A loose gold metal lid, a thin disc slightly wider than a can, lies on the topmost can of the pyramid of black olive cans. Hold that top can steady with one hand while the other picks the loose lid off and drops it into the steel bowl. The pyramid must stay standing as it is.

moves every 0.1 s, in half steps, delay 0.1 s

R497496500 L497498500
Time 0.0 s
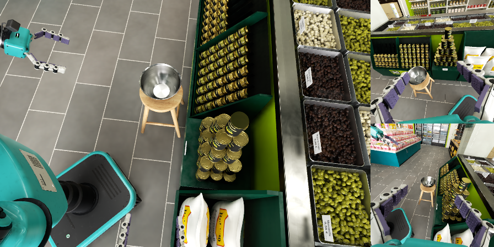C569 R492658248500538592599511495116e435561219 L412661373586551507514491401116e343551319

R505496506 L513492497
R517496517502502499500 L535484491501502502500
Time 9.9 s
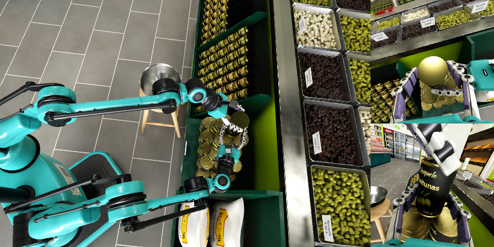C569 R570725337531509595595500469070e472657257 L569705338576563487484500401075e415656323

L469444513
L454442523
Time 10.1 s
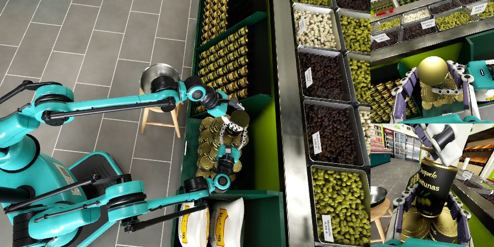C569 R570725337531509595595500469070e472657257 L568701338576563488484500401075e414654323

L454452526
hold
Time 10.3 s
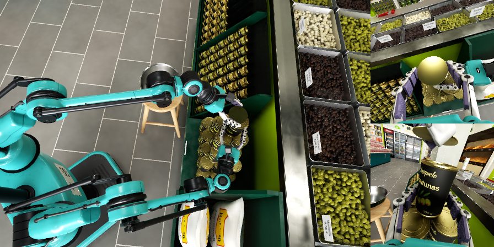C569 R570725337531509595595500469070e472657257 L564696340577563488484500401075e411649323

L487486506
hold
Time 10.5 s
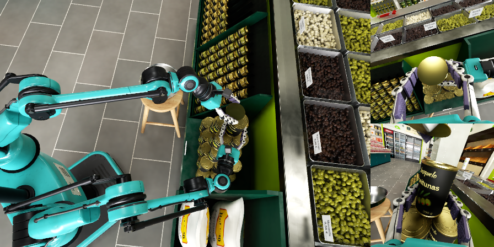C569 R569725337531509595595500469070e472657257 L561694342577563487484500401075e408645324

hold
hold
hold
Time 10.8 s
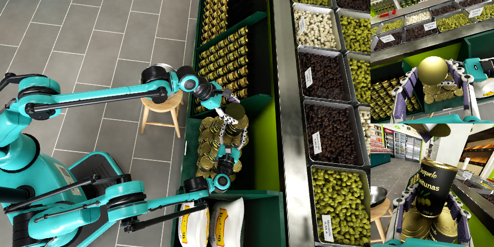C569 R570725337531509595595500469070e472657257 L561694342577563488484500401075e408645324

hold
hold
L496494501
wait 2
L496494501
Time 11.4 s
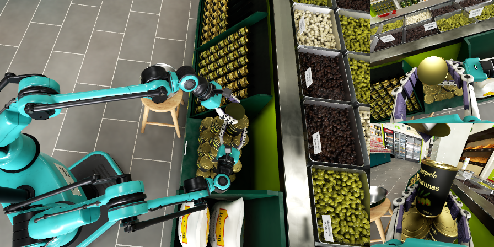C569 R570725337531509595595500469070e472657257 L561694342577563487484500401075e408645324

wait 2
L478498521500498500500
L458500546500494503500
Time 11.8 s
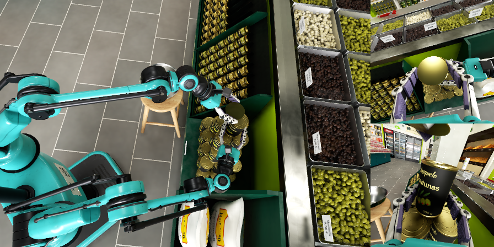C569 R570725337531509595595500469070e472657257 L561694342577563487484500401075e408645324

L435506574501492504500
L420512592501490507500
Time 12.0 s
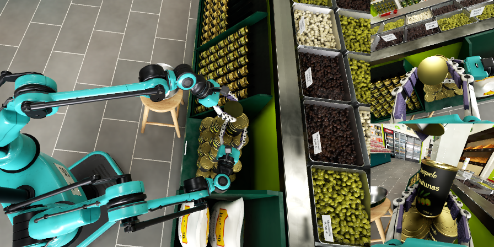C569 R570725337531509595595500469070e472657257 L558694345577563489485500401075e406643325

L413522601502488509500
L411530602501486510500
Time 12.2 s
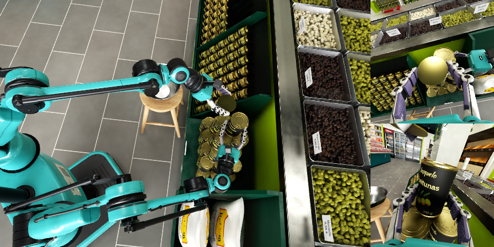C569 R570725337531509595595500469070e472657257 L552695353576564491488500401075e402639326

L413538601501486510500
L414542600501488510500
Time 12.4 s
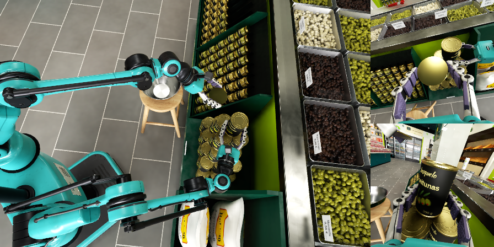C569 R570725337531509595595500469070e472657257 L544698362575566494492500400075e398636329

L416548598501488510500
L419554596501488510500
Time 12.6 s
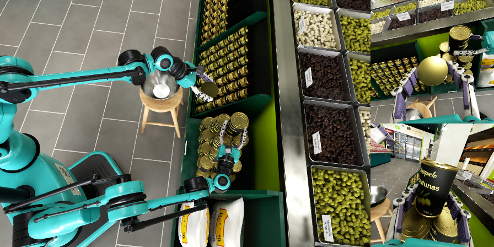C569 R570725337531509595595500469070e472657257 L537702371573568497496500400075e394634331

L420562594499486508500
L420566592499486508500
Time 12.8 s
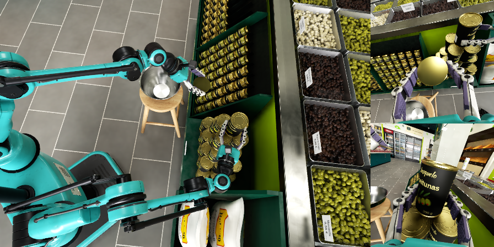C569 R570725337531509595595500469070e472657257 L529707379571570500500500400075e392633333

L422570590501486510500
L425574588501486510500
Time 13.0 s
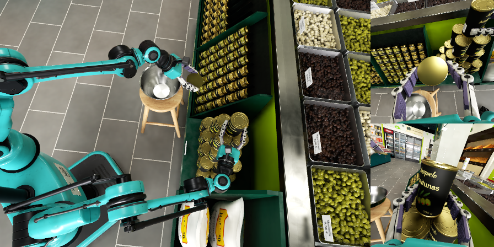C569 R570725337531509595595500469070e472657257 L522713388570572503504499400075e391633336

L427580584499488511500
L430584581498488510500
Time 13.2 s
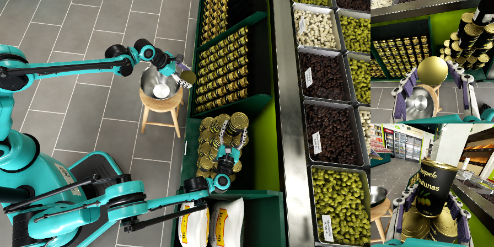C569 R570725337531509595595500469070e472657257 L516720396568574505508500400075e390634339

L433588578498488510500
L434592577499486508500
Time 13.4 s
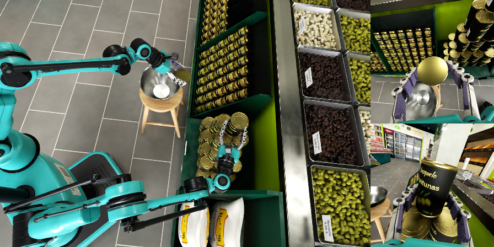C569 R570725337531509595595500469070e472657257 L510727403565575507512499401075e390636343

L436598573499486508500
L438600569499486508500
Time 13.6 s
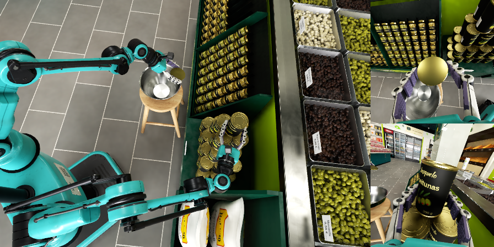C569 R570725337531509595595500469070e472657257 L504736410563577509516499401075e391639347

L442604565498486510500
L447606561498486510500
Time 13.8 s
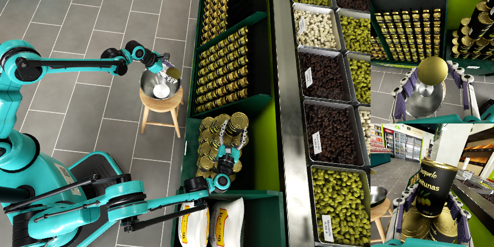C569 R570725337531509595595500469070e472657257 L499745416561578512520499402075e392642351

L450612558498486510500
L453614553499488508500
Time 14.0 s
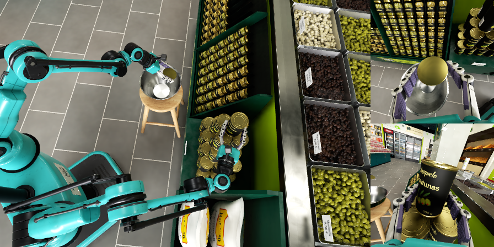C569 R570725337531509595595500469070e472657257 L494755422558580514524499403075e393647355

L455618549498488510500
L458620544498488510500
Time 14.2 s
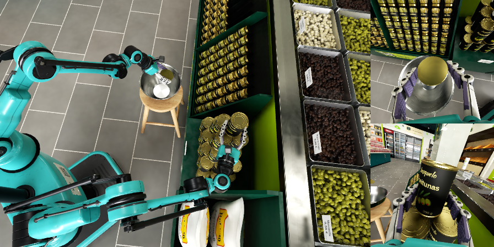C569 R570725337531509595595500469070e472657257 L490765427556581516528499404075e395654360

L463622540498488507500
L469622534500490506500
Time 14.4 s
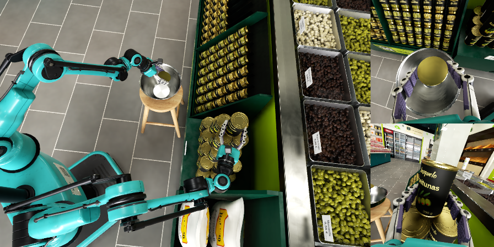C569 R570725337531509595595500469070e472657257 L486776431553583517531499405075e396661364

L475612526
L480598520
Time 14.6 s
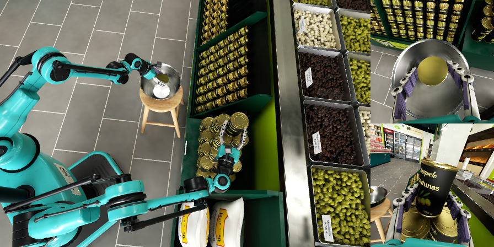C569 R570725337531509595595500469070e472657257 L484788434551584518535499406075e398669367

L486576515
L491556508
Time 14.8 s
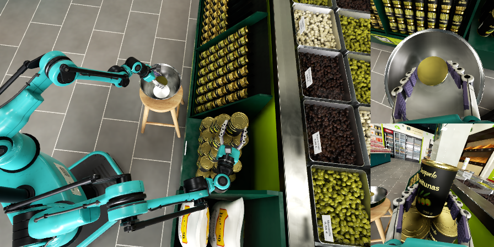C569 R570725337531509595595500469070e472657257 L482797436550584519536500407075e398677370

L495532504
hold
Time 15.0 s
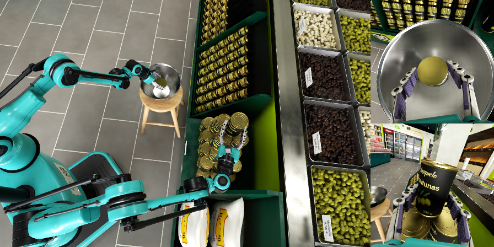C569 R570725337531509595595500469070e472657257 L481803437550584519535500407075e399683371

hold
hold
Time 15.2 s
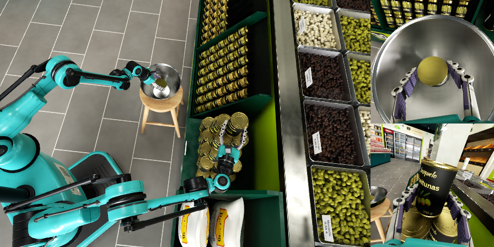C569 R570725337531509595595500469070e472657257 L481805437550584519535500407075e399685371

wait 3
L500496500
hold
hold
L499496498500500500521
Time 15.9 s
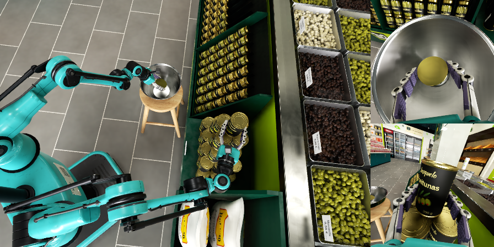C569 R570725337531509595595500469070e472657257 L481805437550584519536500407075e399685371

hold
hold
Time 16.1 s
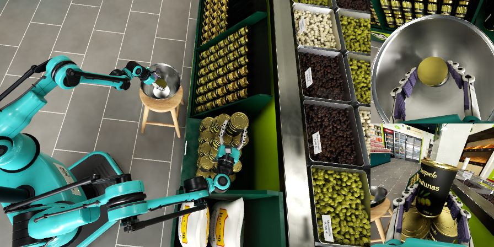C569 R570725337531509595595500469070e472657257 L481805437550584519536500407084e399685371

hold
R497496500500500500540 L497486500
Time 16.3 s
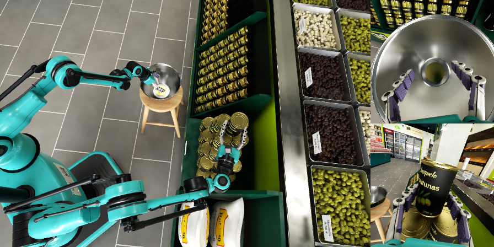C569 R570725337531509595595500469070e472657257 L481805437550584519536500407096e399684371

R497496500500500500540 L497464500
R497496500500500500540 L496438498
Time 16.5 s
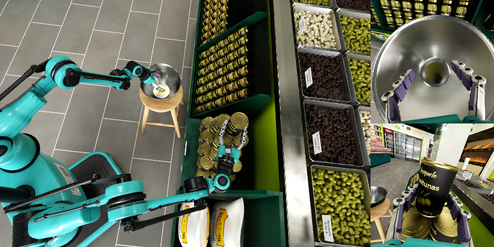C569 R569725337531509595595500469071e472657257 L481804437550585519536500407096e399684371

R497496500500500500540 L493414498
R496494493 L492398497
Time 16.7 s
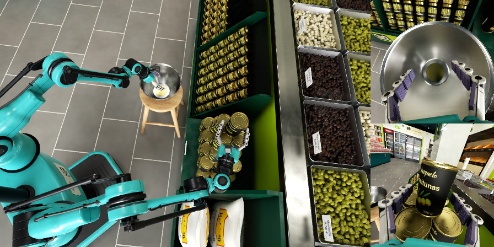C569 R569725337531509595595500469109e472657257 L481799437550585519536500407096e398680370

R492492481 L490390498
R486488459 L492390497500500500520
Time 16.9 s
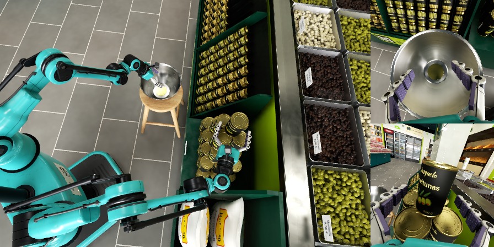C569 R569725336531509595595500469116e472657257 L480790437550585519536500407096e397673369

R477484436 L492394497
R470480413 L492402497
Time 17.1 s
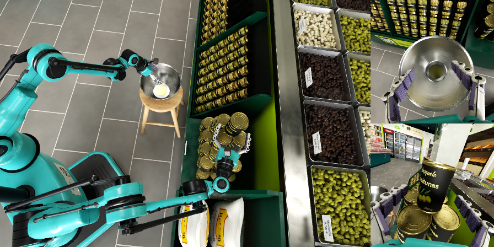C569 R568724333531509595595500469116e472656256 L479780437550585519536500407096e395665367

R464476396 L492412497
R464478399 L493428498
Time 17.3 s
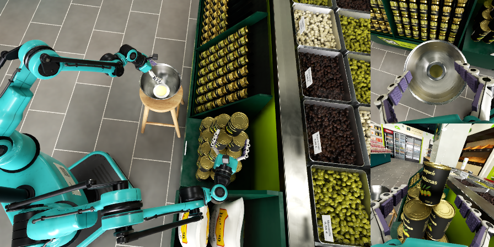C569 R565723324531509595595500469116e471653252 L479772436550585519536500407116e393658365

R469480414 L494446500
R479486442 L497464500
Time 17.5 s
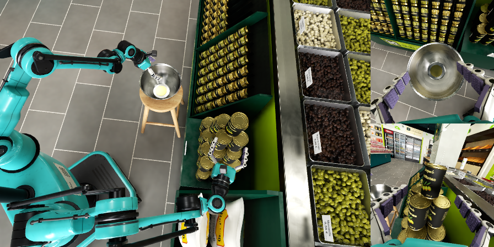C569 R562721315531509595595500468116e469649247 L478766436550585519536500407116e391653363

R490490469
hold
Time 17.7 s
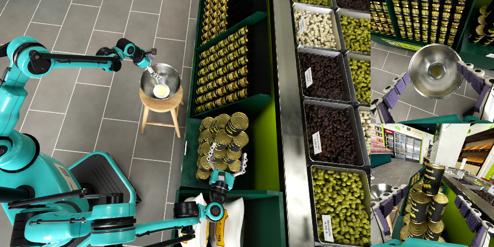C569 R561720310531509595595500469116e468647244 L478763436550585519536500407116e390651362

L498496501
R497496500
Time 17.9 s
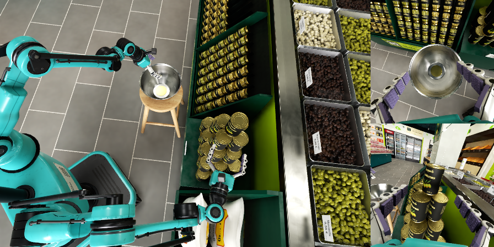C569 R561720310531509595595500469116e468647244 L478763436550585519536500407116e390651362

hold
hold
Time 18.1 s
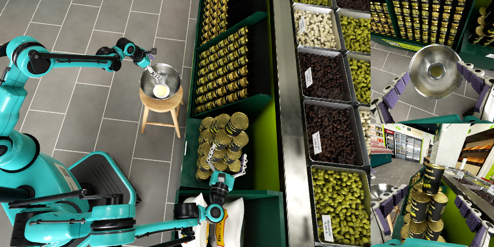C569 R561720310531509595595500469116e468647244 L478762436550585519536500407116e390651362

hold
L497498500
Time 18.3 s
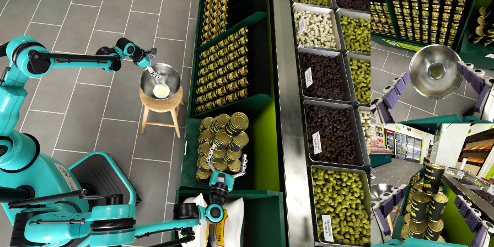C569 R560720310531509595595500469116e468647244 L478762436550585519536500407116e390651362

hold
hold
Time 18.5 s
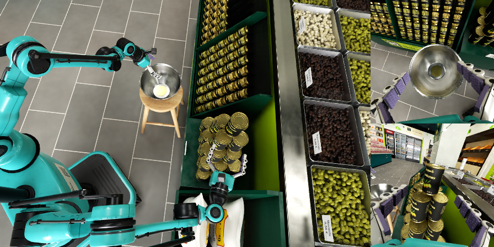C569 R560720310531509595595500469116e468647244 L478763436550585519536500407116e390651362

done
